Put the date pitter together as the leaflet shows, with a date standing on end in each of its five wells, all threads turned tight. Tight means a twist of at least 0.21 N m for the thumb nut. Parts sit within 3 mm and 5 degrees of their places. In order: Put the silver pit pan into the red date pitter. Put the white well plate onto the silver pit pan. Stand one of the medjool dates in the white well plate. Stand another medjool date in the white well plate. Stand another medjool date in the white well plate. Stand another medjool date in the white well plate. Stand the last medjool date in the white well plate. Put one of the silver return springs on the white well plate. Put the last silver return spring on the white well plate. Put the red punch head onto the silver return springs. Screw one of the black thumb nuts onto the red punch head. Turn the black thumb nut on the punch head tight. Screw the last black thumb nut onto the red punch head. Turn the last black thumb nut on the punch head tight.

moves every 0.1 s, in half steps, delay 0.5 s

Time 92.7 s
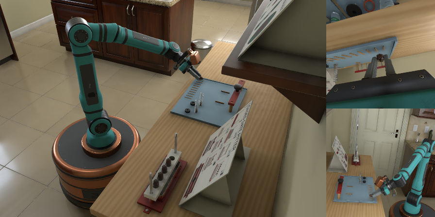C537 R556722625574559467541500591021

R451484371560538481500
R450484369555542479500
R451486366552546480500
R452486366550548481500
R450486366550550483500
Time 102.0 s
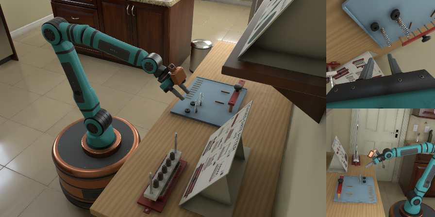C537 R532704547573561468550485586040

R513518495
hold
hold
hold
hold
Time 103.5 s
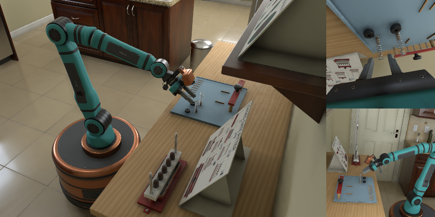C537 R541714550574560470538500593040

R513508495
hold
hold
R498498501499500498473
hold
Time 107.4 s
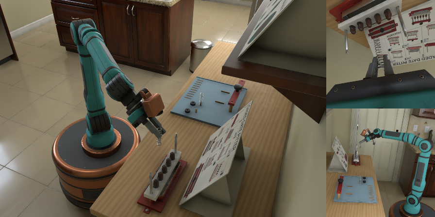C537 R498677438566559455557500582016

R536516458
R534516479
R518508494
R507500500
hold
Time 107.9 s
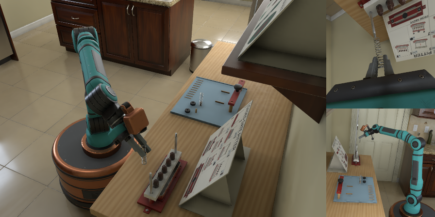C537 R489673411565559452560499580016

hold
hold
hold
R501498504
R502496506
hold
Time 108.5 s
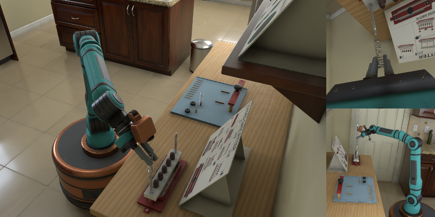C537 R494675408564559451561500580016

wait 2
R497506502500502500500
R496516501
R497528502
R498536504
R500554503
R500570503
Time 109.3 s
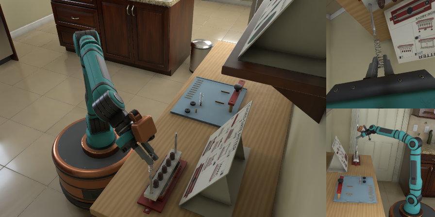C537 R494675408564559451561500580016

R500586503
R500588503
R498578504
R500564503
R500544503
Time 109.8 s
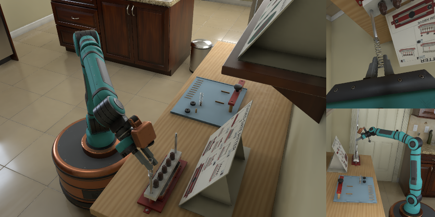C537 R494684408564559451561500579016

R500530503
R500514503
hold
hold
hold
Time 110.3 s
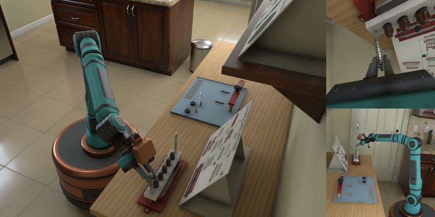C537 R494702408564559450561500579016

R500496503500500500514
hold
hold
hold
hold
hold
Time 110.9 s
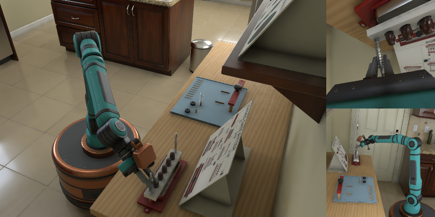C537 R494705408564559451561500579016

R492490509
R482480516
R462466532
R444456546
R425454563
R423462580
R458478606500498500500
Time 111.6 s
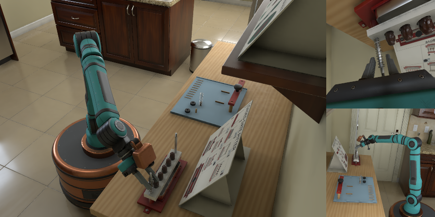C537 R492703410564559451561500579030

R507492629498496501500
R549502645498494501500
R563506648498494501510
R566508648498492501500
R566508650500492500500
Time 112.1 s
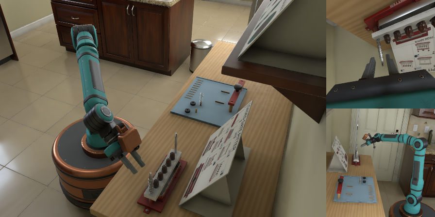C537 R479696423564559451561500579030

R566508650501490502500
R565506652502492503500
R567506651502490503500
R566506650502490503500
R566506650503490501500
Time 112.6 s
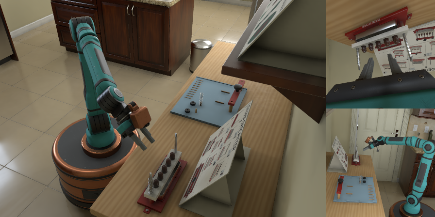C537 R491698456566559453557502582040

R566508650503490501500
R566506650503490501500
R565506650503488501500
R566506651503488501500
R567508650502488499500
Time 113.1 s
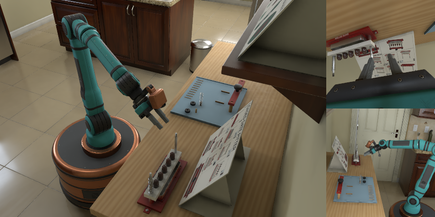C537 R506700489567561457552502585040

R567506652504488498500
R567506652503488496500
R568506652503488496500
R568506649501488497500
R567506648501488497500
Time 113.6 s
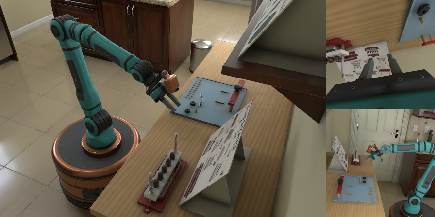C537 R521702522570561463546502589040

R565510635500490496500
R562528593
R559548545501496497500
R549552509
R533538498
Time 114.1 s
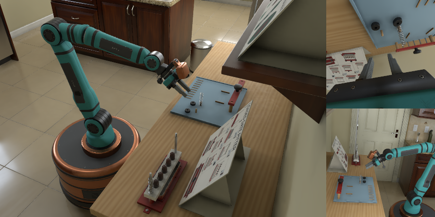C537 R536704555574560469538501592040

R516518496
R504506499500498500500
hold
hold
hold
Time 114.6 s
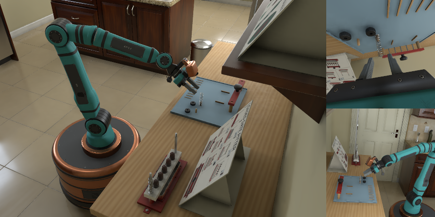C537 R548712566575559471536500593040

hold
hold
R497498499
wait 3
R505504496
R514510493
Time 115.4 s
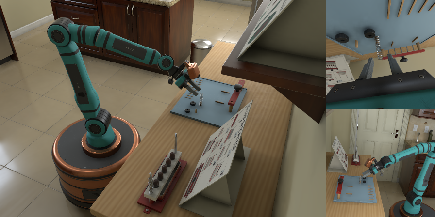C537 R549713566576559472535500594040

R527520488
R531524486
R529522487
R524518489
R513508495
hold
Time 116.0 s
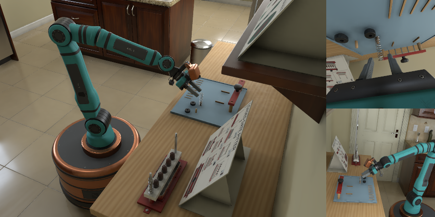C537 R551715565576559472535500594040

R498498501
R498498501500500500472
hold
hold
hold
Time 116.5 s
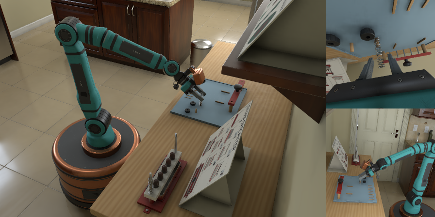C537 R556719563575559472535500594040

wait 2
R498484501
R498468501
R498438501
R493418494
R482414468500502500500
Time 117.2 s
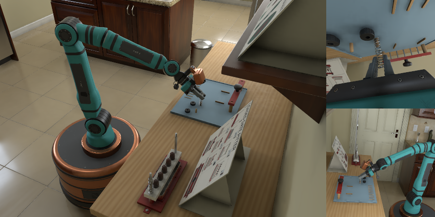C537 R556719563575559472535500594016

R467424433499504498500
R451438397499508498500
R439446373500508500500
R433448361500510500500
R431448357498510501500
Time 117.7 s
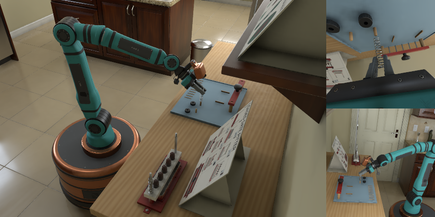C537 R555707561575560472535500594016

R432450357498512501500
R431450356498510501500
R432450355498510501500
R432452355498510501500
R433452357498512501500
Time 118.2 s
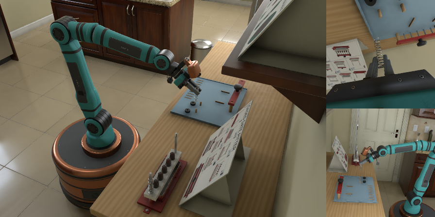C537 R543695535574559468540499592016

R431452358500512500500
R431450358498512501500
R432452357498510501500
R433452361498510501500
R442458367500510500500
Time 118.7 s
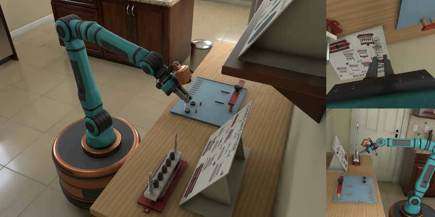C537 R528684503571560463546500589016

R472478391500508500500
R508500418
R529514449498504501500
R532516472
R518508491
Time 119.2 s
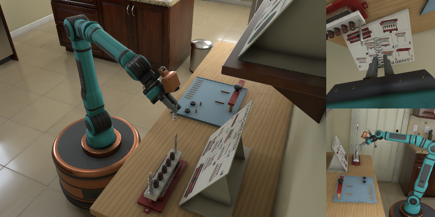C537 R514674472569559458552500585016

hold
hold
R499498503
hold
hold
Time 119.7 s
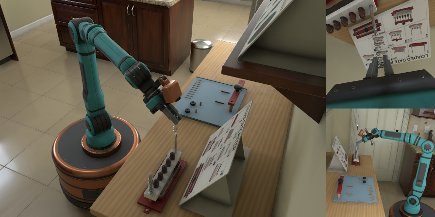C537 R518675459567560456555500584016

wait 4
R499506503
R498516501
R498530501
R498538501
R498554501
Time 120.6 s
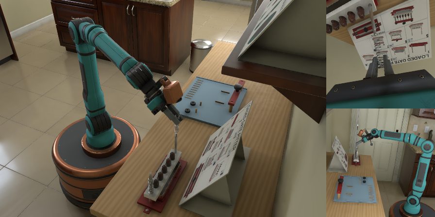C537 R518675459567560456555500584016

R498570504
R499586503
R499590503
R498580501
R497564502
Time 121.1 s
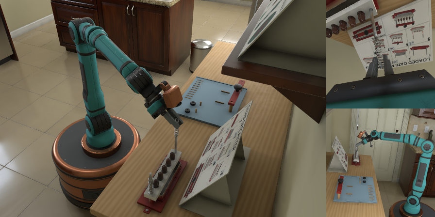C537 R518683459567560456555500584016

R497544502
R498528501
R499514503500498500500
hold
hold
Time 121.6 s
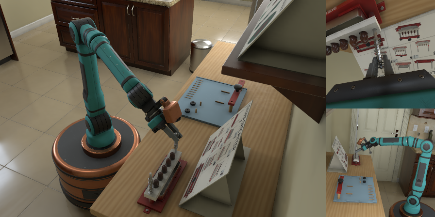C537 R518701459567559456555500584016

hold
R498498501500500500514
hold
hold
hold
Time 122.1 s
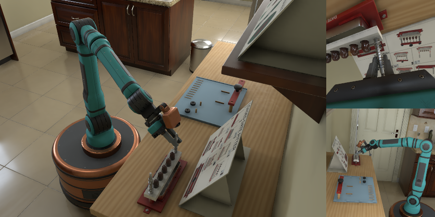C537 R518705459568559457554500584016

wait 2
R493490507
R481482515
R462466527
R444456538
R423454554
R418462569
R463478590
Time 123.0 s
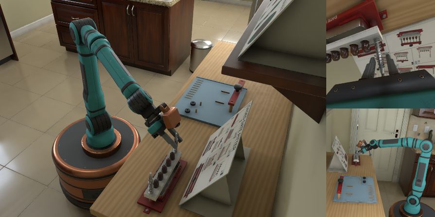C537 R517705460568560457554500584030

R524488608500496500500
R575500621
R593500624502494499534
R597500626502494499500
R599498627503492498500
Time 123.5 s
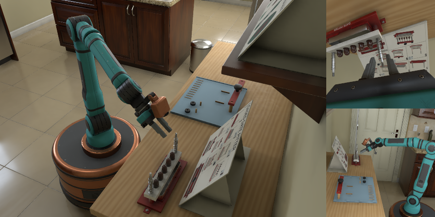C537 R503696470568559456554500584030

R600502626503490498500
R602502628503490498500
R602502626503490498500
R603500628503490498500
R603500626503490496500
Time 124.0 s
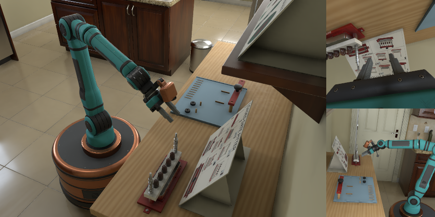C537 R519696496569559459552500586064

R601500628503490496500
R603500627502492495500
R602502626500494496500
R602500626500494496500
R602500627498496496500
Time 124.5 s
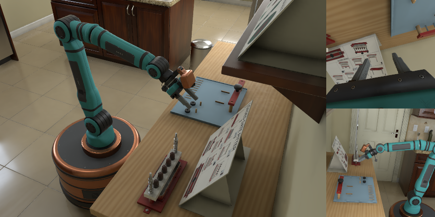C537 R542697524572560464546497589064

R600500626497498495500
R600500624494500496500
R599500620493502494500
R595502611493504494500
R584520576
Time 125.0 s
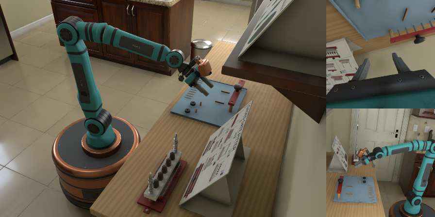C537 R564697552575558468542496591064

R569536538496502497500
R547540506
R529532495
R512516492
hold
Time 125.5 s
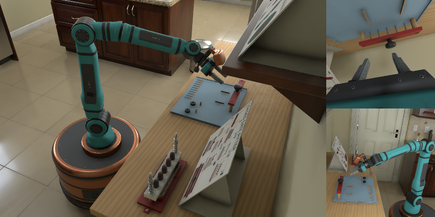C537 R587698578576554464543500590064

hold
hold
hold
hold
hold
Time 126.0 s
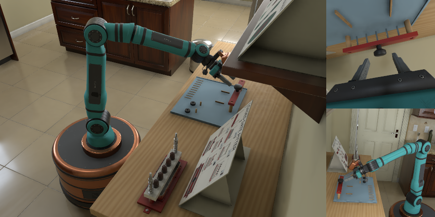C537 R596706580576553463544500590064

R496496497
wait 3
R504502498
R512508492500498500500
R524516486
R533522482
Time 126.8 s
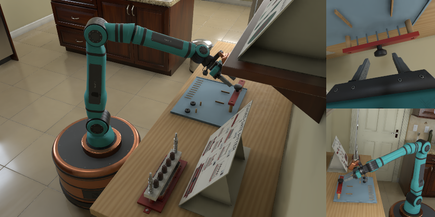C537 R596706579576553463544500590064

R536524483
R534522484
R524516486500500500500
R519512489
R510504493
hold
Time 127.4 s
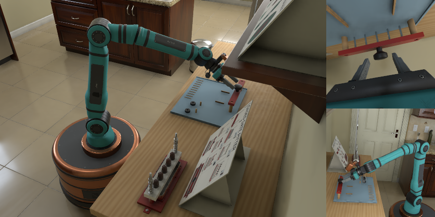C537 R601710577577553464543500590064

hold
R496498502500500500472
hold
hold
R497496499
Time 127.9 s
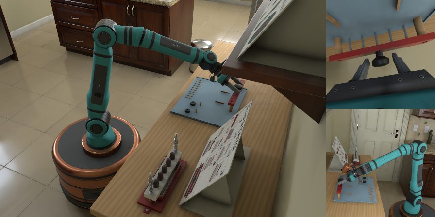C537 R606713574576553464543500590064

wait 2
R497486499500500500490
R497470499
R497440499
R491418495
R471410472
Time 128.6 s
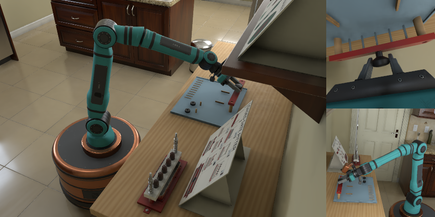C537 R606713575576553464543500590043

R448412443
R425418416
R414420403
R409424397499500498500
R408428393
